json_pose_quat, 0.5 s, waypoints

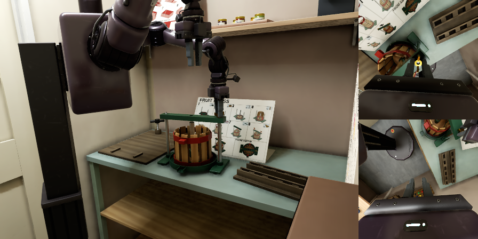R 334 -143 481, 0 0 -100, 99 12 0, 20. L 539 23 254, 0 0 -100, -19 -98 0, 19. Base. Camera -75 -865 495, 42 88 -23, 90 -44 -5
{"right": {"position": [0.334, -0.143, 0.481], "rotation": [0.001, -0.663, -0.748, -0.002], "gripper": 0.020}, "left": {"position": [0.539, 0.023, 0.254], "rotation": [0.000, -0.995, 0.098, 0.001], "gripper": 0.019}, "base": [0.000, 0.000, 0.000]}

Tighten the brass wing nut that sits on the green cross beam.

{"right": {"position": [0.333, -0.143, 0.481], "rotation": [0.000, -0.663, -0.748, -0.002]}, "left": {"position": [0.538, 0.022, 0.255], "rotation": [0.001, -0.962, 0.273, 0.001], "gripper": 0.000}}
